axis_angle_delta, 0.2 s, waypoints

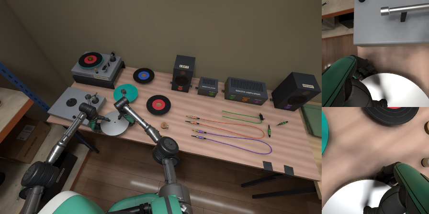R 624 -60 34, 13 57 -81, -6 -81 -58, 50, tips 15 14 124, 21 79 125, 4 79 125, -12 79 122, -28 81 109. L 621 63 38, 12 -56 -82, 5 -82 57, 50, tips 15 -15 124, 21 -80 125, 4 -79 125, -12 -80 122, -27 -82 109. Base. Camera 106 -183 913, 54 -12 -84, -21 -98 1

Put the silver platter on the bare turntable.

right position: 0.0 0.0 0.5; gripper: 4.0; thumb: 0.0 0.5 0.0; index: 0.0 -0.5 0.0; middle: 0.0 -0.5 0.0; ring: 0.0 -0.5 0.0; little: 0.0 -0.4 0.0
left position: 0.0 0.0 0.5; gripper: 4.3; thumb: 0.0 -0.5 0.0; index: 0.0 0.0 0.1; middle: 0.0 0.5 0.0; ring: 0.0 0.5 0.0; little: 0.0 0.6 0.0
base: 0.0 0.0 0.0
